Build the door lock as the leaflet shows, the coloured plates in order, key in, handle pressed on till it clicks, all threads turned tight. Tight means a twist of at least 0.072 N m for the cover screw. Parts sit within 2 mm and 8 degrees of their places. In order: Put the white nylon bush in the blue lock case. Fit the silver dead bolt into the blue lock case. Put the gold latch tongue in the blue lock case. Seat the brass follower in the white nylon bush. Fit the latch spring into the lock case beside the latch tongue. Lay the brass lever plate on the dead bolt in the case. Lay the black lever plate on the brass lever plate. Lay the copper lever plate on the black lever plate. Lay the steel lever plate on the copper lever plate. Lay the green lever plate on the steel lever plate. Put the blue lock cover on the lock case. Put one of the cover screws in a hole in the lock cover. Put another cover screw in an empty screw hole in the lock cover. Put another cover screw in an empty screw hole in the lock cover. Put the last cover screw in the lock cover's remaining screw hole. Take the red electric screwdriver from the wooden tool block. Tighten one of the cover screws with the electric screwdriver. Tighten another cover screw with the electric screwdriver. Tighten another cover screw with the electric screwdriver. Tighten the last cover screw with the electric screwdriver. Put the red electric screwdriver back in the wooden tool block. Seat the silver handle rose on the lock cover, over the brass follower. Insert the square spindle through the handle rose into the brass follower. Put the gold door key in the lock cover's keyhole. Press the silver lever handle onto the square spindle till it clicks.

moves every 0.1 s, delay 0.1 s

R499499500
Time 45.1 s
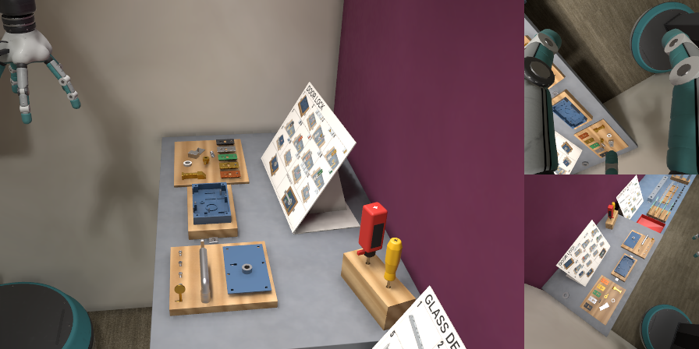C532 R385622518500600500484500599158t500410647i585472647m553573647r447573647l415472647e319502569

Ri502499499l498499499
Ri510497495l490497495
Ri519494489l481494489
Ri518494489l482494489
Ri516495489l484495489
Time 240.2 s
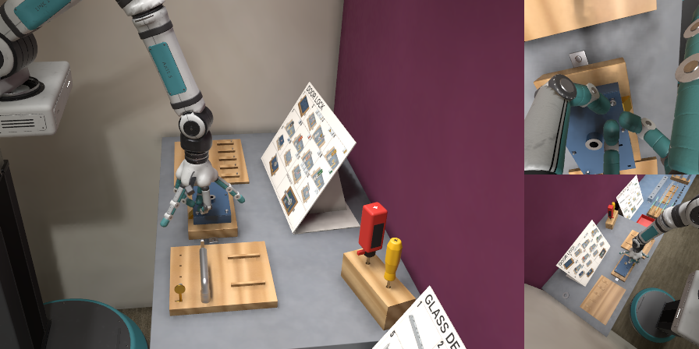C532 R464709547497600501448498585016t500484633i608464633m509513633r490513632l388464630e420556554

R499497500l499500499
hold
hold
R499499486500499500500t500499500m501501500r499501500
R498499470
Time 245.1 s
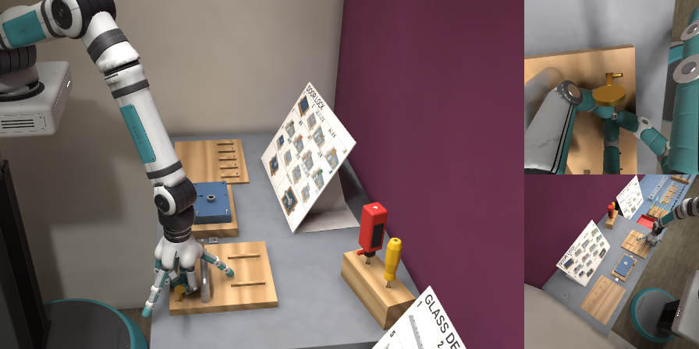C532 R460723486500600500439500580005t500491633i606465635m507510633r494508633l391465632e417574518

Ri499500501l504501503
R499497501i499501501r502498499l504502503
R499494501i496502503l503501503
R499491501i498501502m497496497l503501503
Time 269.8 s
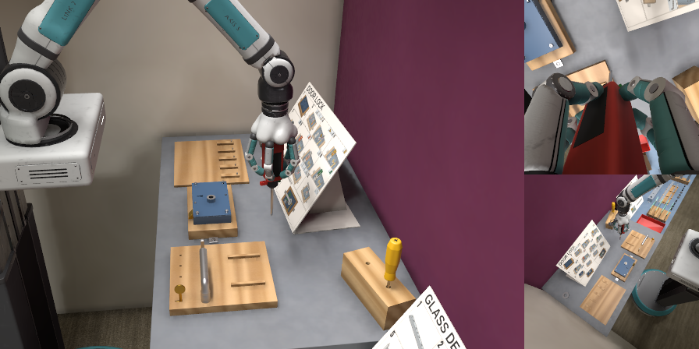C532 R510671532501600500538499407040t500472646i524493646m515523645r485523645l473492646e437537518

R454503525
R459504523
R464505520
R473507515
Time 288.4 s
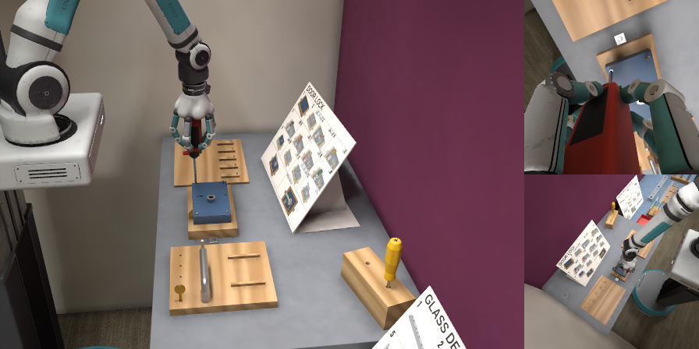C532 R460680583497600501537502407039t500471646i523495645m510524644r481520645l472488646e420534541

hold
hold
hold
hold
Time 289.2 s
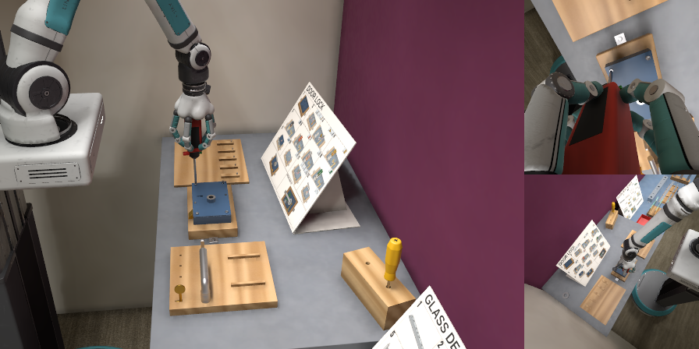C532 R460680583497600502537502407039t500471646i523495645m510523644r482520645l472488646e420534541

hold
hold
hold
hold
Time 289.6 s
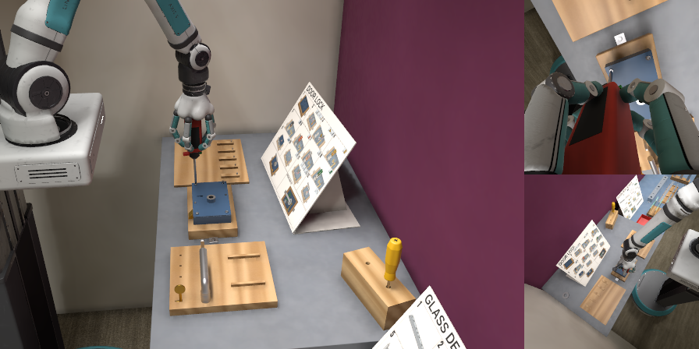C532 R460681583497600501538502407039t500471646i523494645m511523644r482520645l472489646e420534541

hold
hold
Ri468512477m487470479r518471479
hold
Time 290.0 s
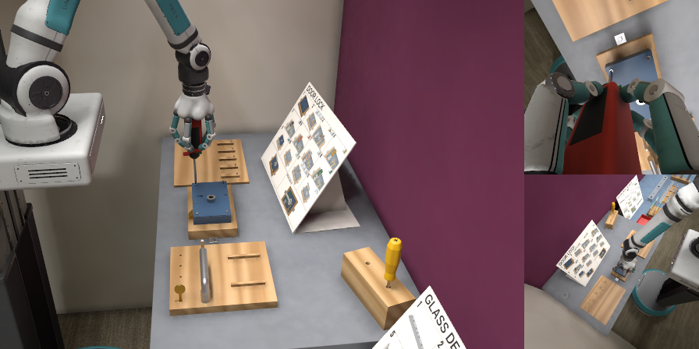C532 R459681583497600501538502407039t500471646i523494645m511523644r482521645l472489646e420534541

hold
hold
Rt500528484i468513476m485471479r515470479l535507478
hold
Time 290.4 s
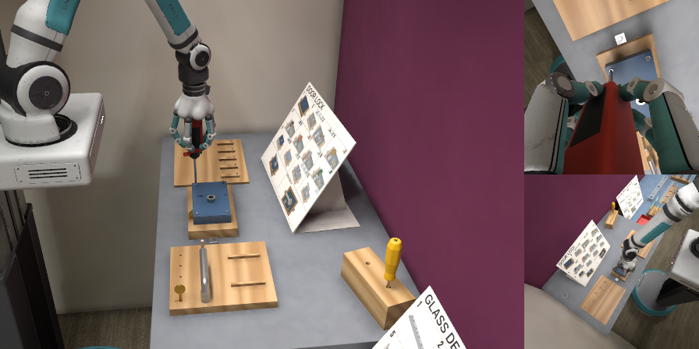C532 R459681583497600501539502408039t500471646i524493646m514522645r485522645l473491646e420534541

R499502499i467516475m482472479r512468479l534504479
Rm480473478
Ri467518474r510467479l534502479
hold
Rm479474478r509466479l535501479
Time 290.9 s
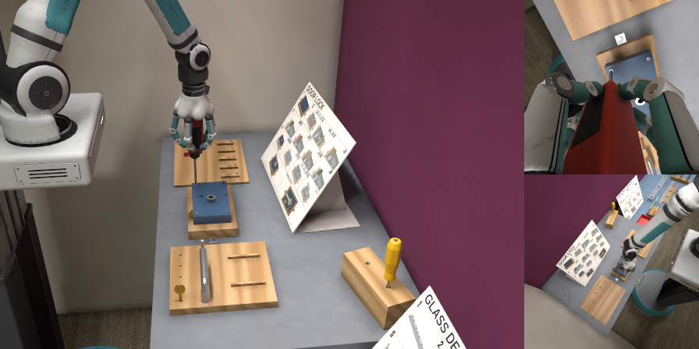C532 R459681583498600501540502408039t500471646i524492646m515521645r486523645l473491646e420534541

hold
Ri468519474m479475478r508466479l535500479
R499500499500499500500
R499498499500495500500
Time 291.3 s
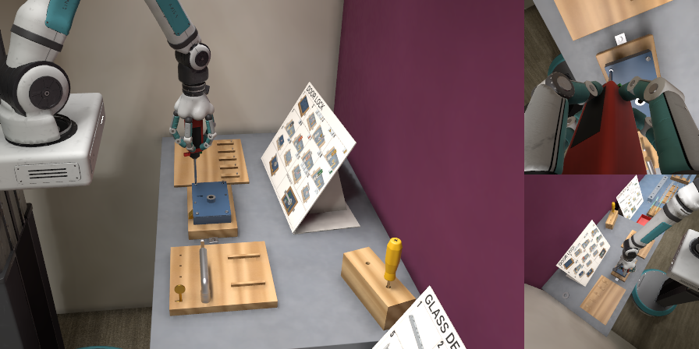C532 R460681583498600501540502409039t500471646i524493646m514521645r485522645l473491646e420534541

R499497499500494500500
R499496499500494500500
R499494499501494500500
R498493499501494500500
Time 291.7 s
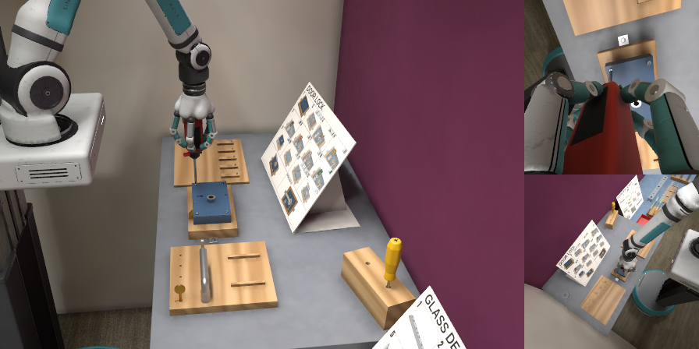C532 R460680583497600501551502414039t500471646i524495645m510523644r482520645l473488646e420534541

R499490499500495500500t501528484i469515476m484473480
R501487499t501528484i470514477l536506478
R510480501500503500500t500528485i469505479m488471480r525475478l534517476
R522474502501508500500
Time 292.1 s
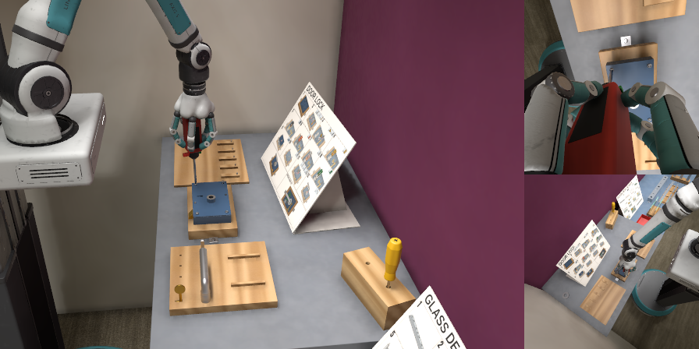C532 R460680583497600500557502418039t500470646i522499644m507524644r478519646l472486647e420534540

R534480503501512500500
R539496504500515500500t500527485l535514476
R534506505499512500500
R522510503500508500500r523473477
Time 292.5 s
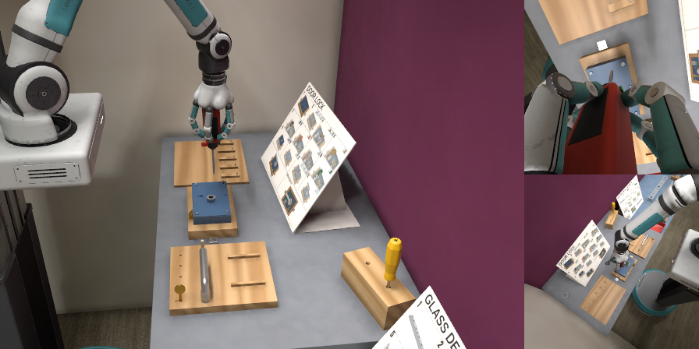C532 R474674585497600502542503409039t500471646i522499644m508524644r480520646l472488647e423535539

R510507500
hold
Ri470505479m488471480r522473478l535512477
hold
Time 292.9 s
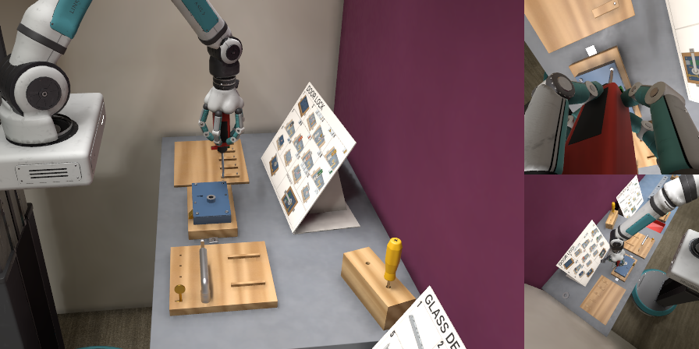C532 R479677585497600502537503407039t500471646i522499644m508524644r480520645l472488647e428538541

R499499499
R500501498500500501500
R500502498
R500502498500500501500
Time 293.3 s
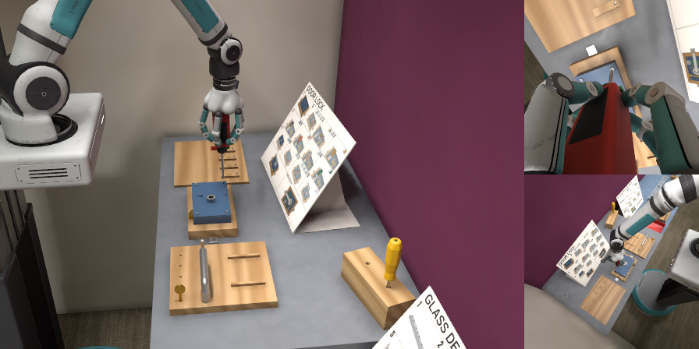C532 R479677585496600502537503407039t500471646i522499644m507524644r480520645l472488647e428538541

R499502499i470506479r521473478l536512477
R499503499
R499503499
R499502499
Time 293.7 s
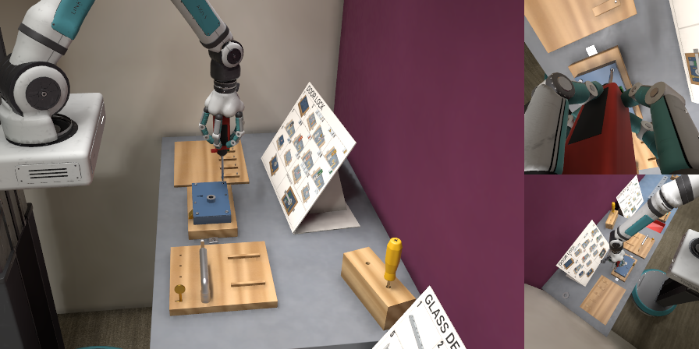C532 R479679585496600502537503407039t500471646i522499644m507524644r480519645l472487647e429539542

R499502498
R499503498
hold
R499504499i470507479r521472478l536511477
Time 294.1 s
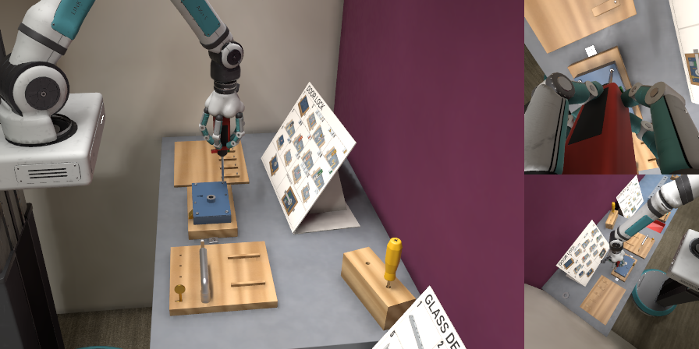C532 R479680585496600502537503407039t500471646i522499644m507524644r480519645l472487647e430540542

hold
hold
hold
hold
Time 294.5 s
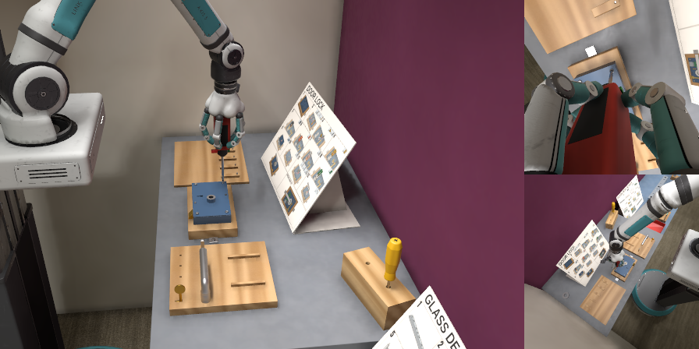C532 R479680585496600502537503407039t500471646i522499644m507524643r479519645l472487646e430540542

hold
hold
hold
R498504498
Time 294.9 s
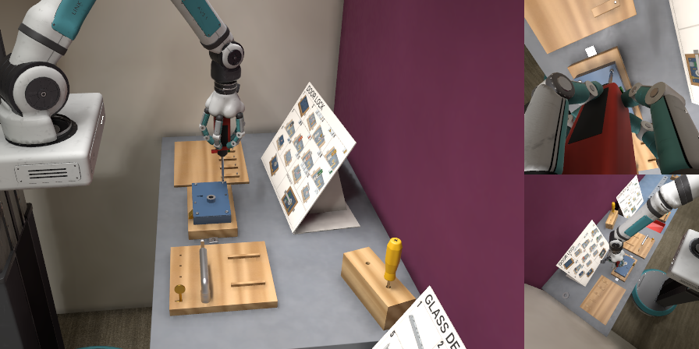C532 R479680585496600502537503407039t500471646i522499644m507524643r479519645l472487646e430540542

hold
hold
hold
Ri471507479r520472478l536511477
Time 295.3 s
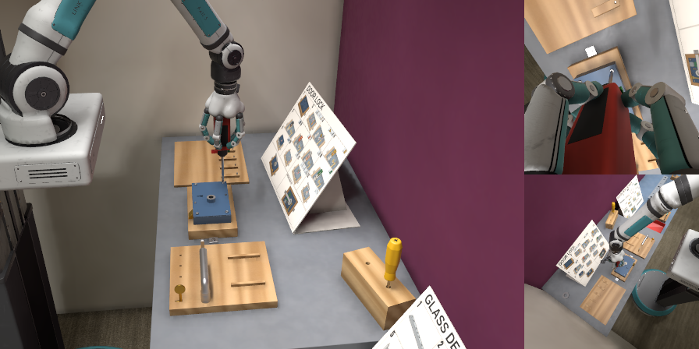C532 R479680585496600502537503407039t500471646i522499644m507524643r479519645l472487646e430540543

hold
hold
hold
R499504498
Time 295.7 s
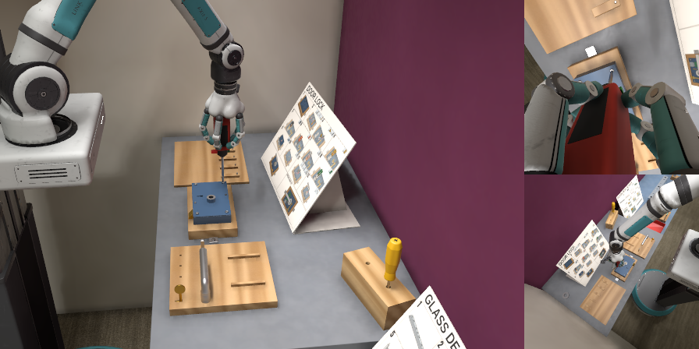C532 R479680585496600502537503407039t500471646i521500643m506524643r479519645l472486646e430540543

hold
hold
hold
hold
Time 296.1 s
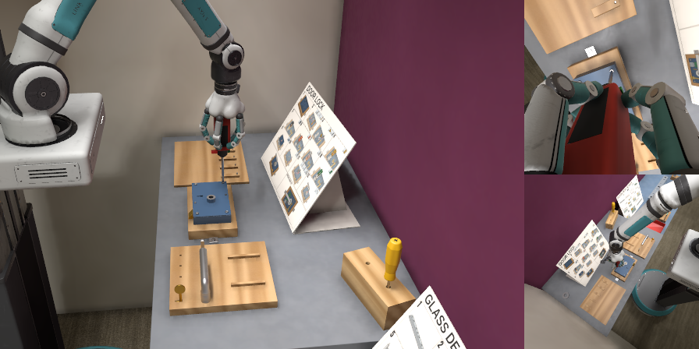C532 R479680585496600502537503407039t500471646i521500643m506524643r479519645l472486646e430540543

hold
hold
hold
hold
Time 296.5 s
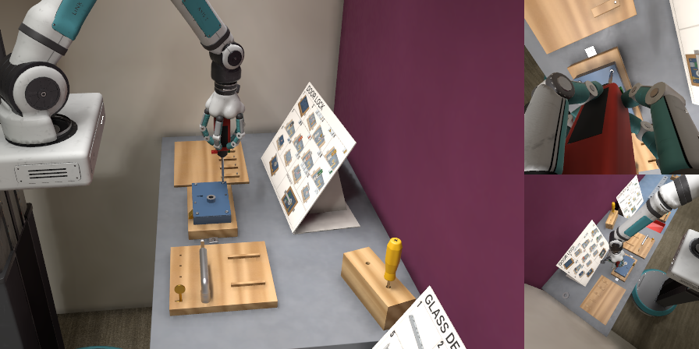C532 R479680585496600502537503407039t500471646i521500643m506524643r479519645l472486646e430540543

hold
R498503498
hold
hold
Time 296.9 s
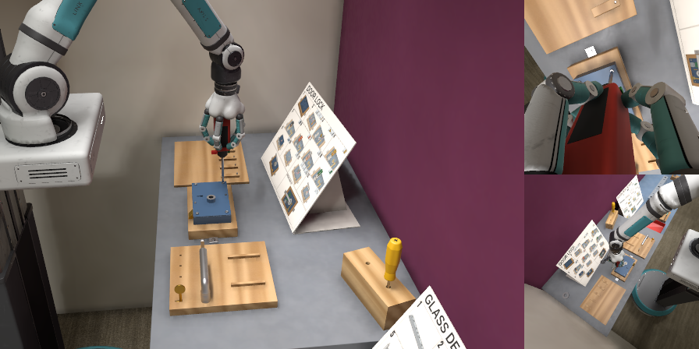C532 R479681585496600502537503407039t500471646i521500643m507524643r479519645l472486646e430540543

hold
hold
hold
hold
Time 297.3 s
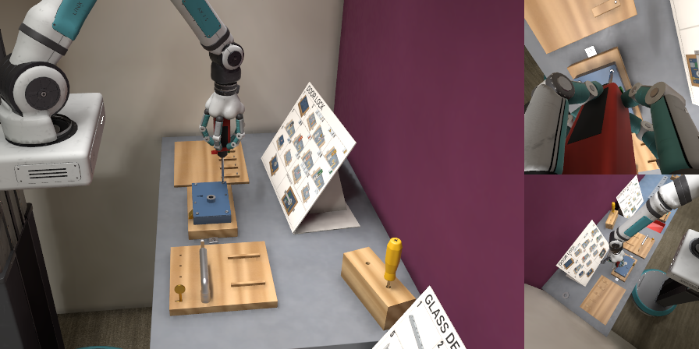C532 R479681585496600502538503408039t500471646i521499643m507524643r479519645l472487646e430540543

Rt500528484i471508480m489471481r519471478l536510477
hold
Ri470510479m487472481r516470478l536507477
hold
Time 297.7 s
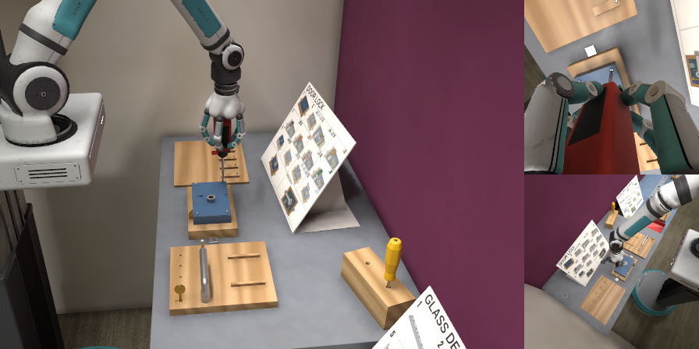C532 R479681585496600502539503408038t500470646i523497644m510522644r482521645l472489646e430540543

Ri469512477m484474480r514468478l536505477
hold
R498500499500499500500i470513477m483474480r513468478l537504477
R498498499500495500500
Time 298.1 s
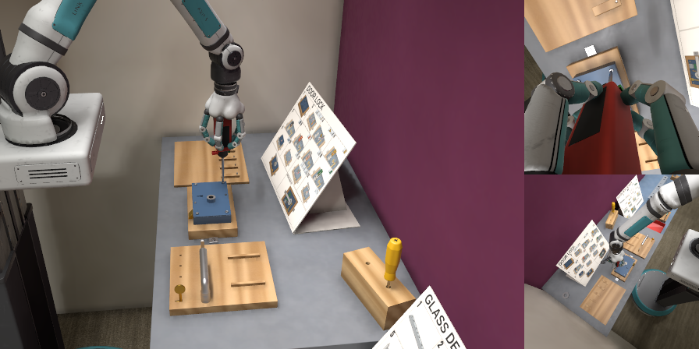C532 R479681585496600502540503408038t500470646i523497644m510522644r482521645l472489646e430540543

R498497499501493501500
R498496499501493501500
R499494499500493500500
R499493499500493500500
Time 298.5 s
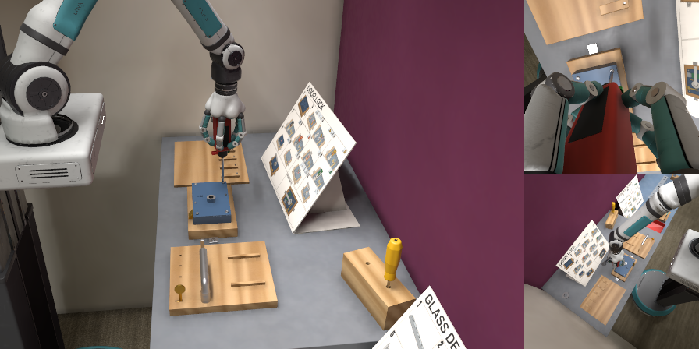C532 R479681586495600501551504414039t500470646i522500643m507524644r479519645l472486646e430540543

R499490499500495500500t501528484i472509479m488473481
R500486498500497500500
R505476493t500528485i472501481m493470482r528478478l534520476
R511474486
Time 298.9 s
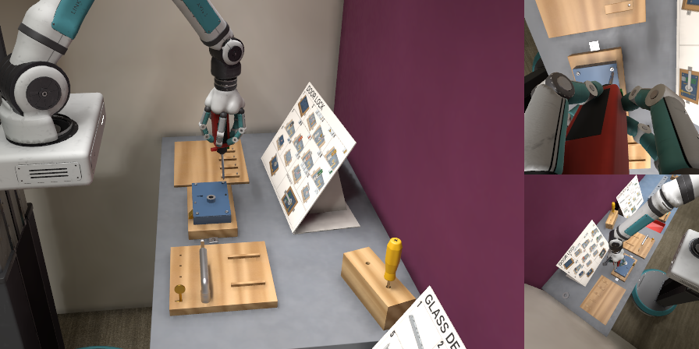C532 R479677585496600501557503418040t500470646i519502642m502525642r475516645l471483647e429539542

R524478475
R535487465500501500500i471502481r525475478l536516476
R541494460i470504479m489471480r523474478l535514477
R541497459500501500500
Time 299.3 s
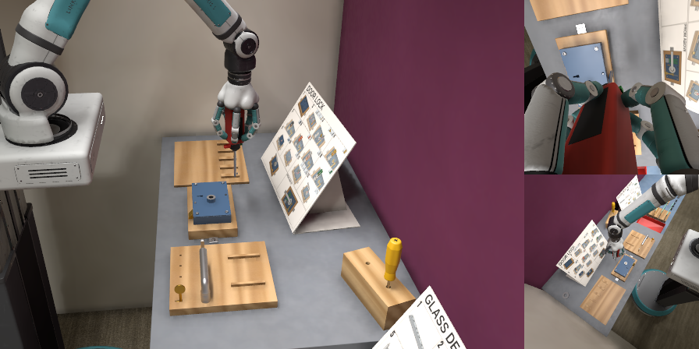C532 R491669574496600501556504418038t500471646i522499644m507523644r481520645l472488646e429536535

R540499459500501500500i469505479m488471480r521473478l535512477
R540499459500502500500
R541498459
R541498458499501499500
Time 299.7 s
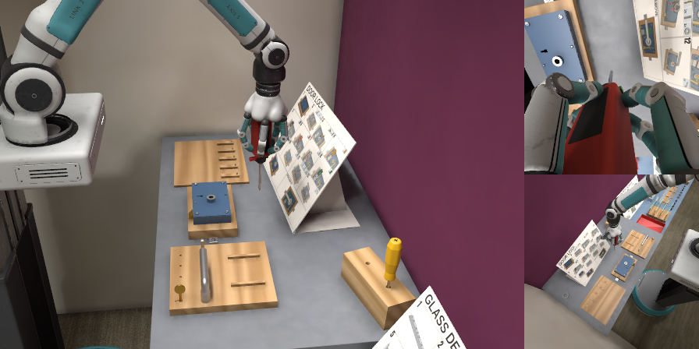C532 R508670556495600502555504416038t500471646i522500643m507523644r480519645l472487646e438540529

R540498458499501499500i470506479m487472480r521473479l535512478
R540498459500501499500
R540498459500502500500r520473479l536511478
R541498459
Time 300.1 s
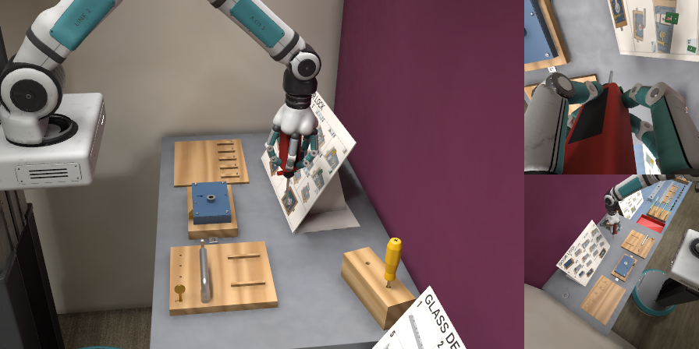C532 R525669539495600502554504416039t500471646i521500643m506524643r480519645l472487646e447545522

R541498459500501499500
R541498459500501499500
R540498459500502499500i471506479r521473478l536511477
R540499459
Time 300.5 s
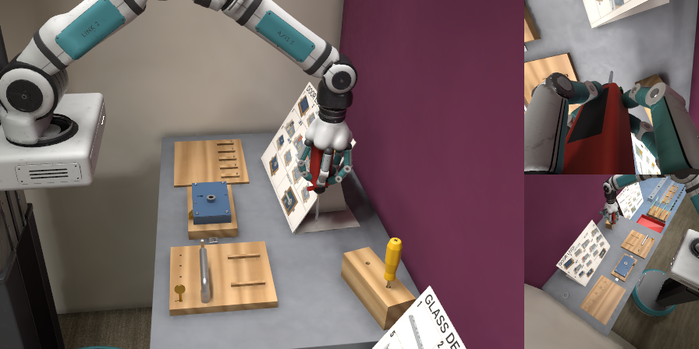C532 R543669521495600502552504415039t500471646i521500643m506524643r479519645l472486646e456554515

R540499459
R540499460499501500500
R536500463
R531503468500501499500
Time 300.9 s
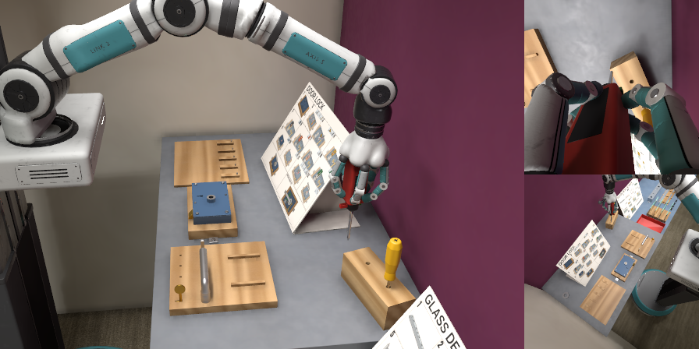C532 R560670504494600502550504414039t500471646i521501643m505524643r478518645l472486646e466569507

R522508477i472507480m488472481r520473479l536511478
R513512486
R505509495
R501502498
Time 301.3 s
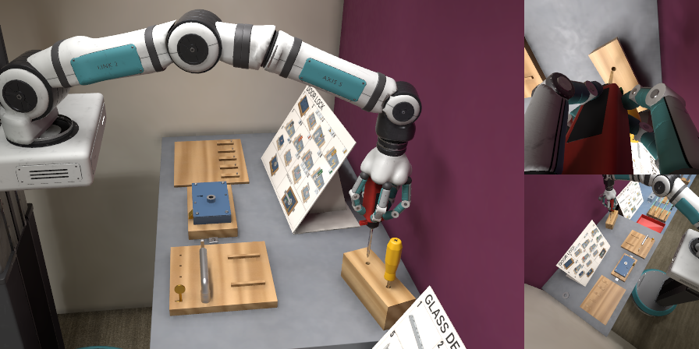C532 R568674495495600502550504413039t500471646i520502643m504524643r477518645l472485647e472584502

Rl537511477
hold
hold
hold
R498498501
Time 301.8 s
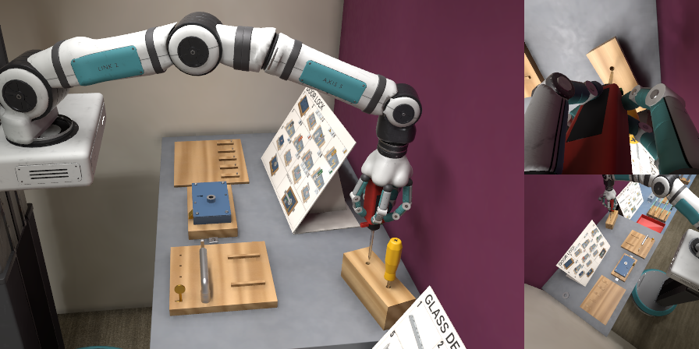C532 R569674495496600502550504413039t500471646i520502643m503524643r477517645l472484647e473585502

hold
hold
Ri473505481m491472482l536512477
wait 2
R500500500501500501500
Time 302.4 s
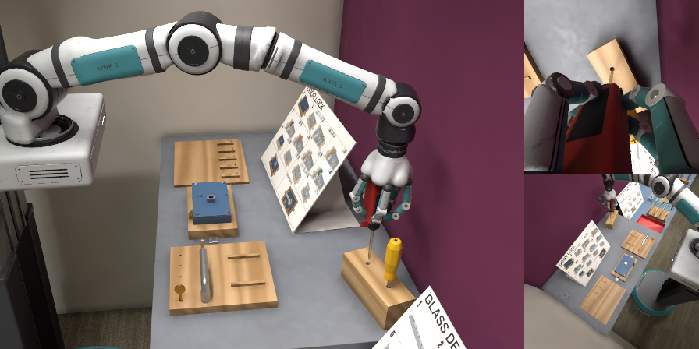C532 R569674495496600502550504413039t500471646i520502643m504524643r477517645l472485647e473585502

R500503500501500502500
R500507499
R499507499
R498511500
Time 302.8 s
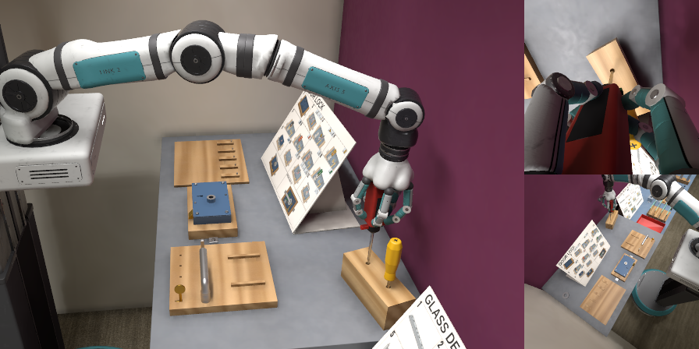C532 R569677495494600503550505413039t500471646i520502643m504524643r477517645l472485647e474589502

R499515500
R499520500
R498522500
R498520500
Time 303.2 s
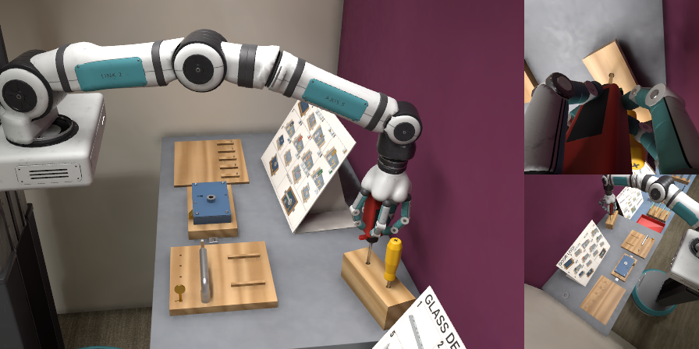C532 R569685495494600503550505413039t500471646i520502643m504524643r477517645l472485647e475593502

R498517500
R499511499i473504481m492471482
R499507499
R499503500
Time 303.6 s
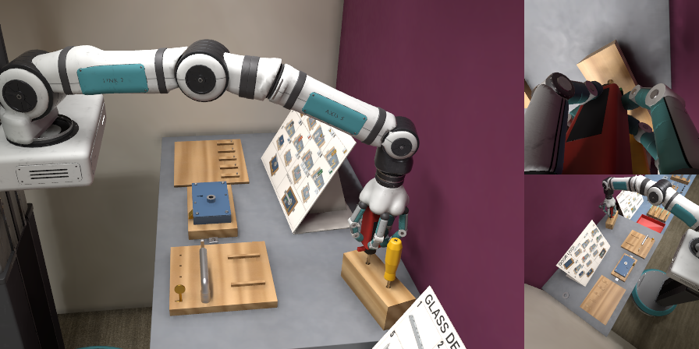C532 R569692495494600503550505413039t500470646i520502643m504524643r477517645l471485647e476598501

R498501500
hold
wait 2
R498499500t500515493i485503492m494485492r512485491l520507491
Rt500501500i499500500m500499500r500499500l501500500
